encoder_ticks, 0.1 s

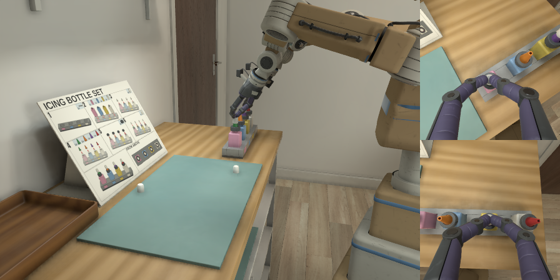R joints 109 -2 -123 56 -45 9 -132, 625 -64 159, 52 19 -84, 34 -94 0, 0, tips 0 -6 145, 0 7 146. L joints 110 10 -113 84 -58 -11 -115, 562 103 153, 55 -10 -83, -17 -98 0, 1, tips 0 7 145, 0 -11 146. Torso joints 465. Base. Camera -48 1082 425, 57 -76 -30, -80 -60 0
3286,2026,653,2688,1531,2149,547,0,0,-6,145,0,7,146,3301,2161,767,3009,1387,1923,741,1,0,7,145,0,-11,146,465,0,0,2048

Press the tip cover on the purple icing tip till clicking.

3276,2027,650,2690,1536,2142,548,0,0,1,141,0,-5,140,3290,2158,761,3000,1394,1927,734,1,0,-7,137,0,14,133,464,0,0,2048
